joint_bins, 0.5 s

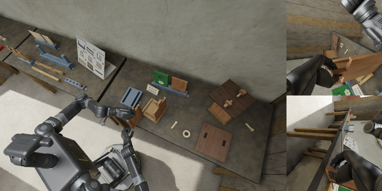R joints 29 48 -66 124 24 -34 -39, 378 -54 53, 75 13 -65, -17 99 -1, 14, tips 15 33 124, 24 61 126, 6 61 125, -10 40 66, -21 39 60. L joints 60 20 -57 119 35 -79 -20, 470 -27 263, 71 10 -70, -13 99 1, 10, tips 15 -35 124, 23 -61 125, 6 -60 125, -10 -43 56, -22 -42 51. Torso joints 386. Base. Camera 332 -444 1251, 25 39 -89, 67 -73 -13

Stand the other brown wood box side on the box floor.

123 114 135 123 114 116 136 36 128 128 128 128 128 128 128 128 128 128 128 128 128 128 128 128 136 132 124 142 140 113 0 128 128 128 128 128 128 128 128 128 128 128 128 128 128 128 128 128 128 128
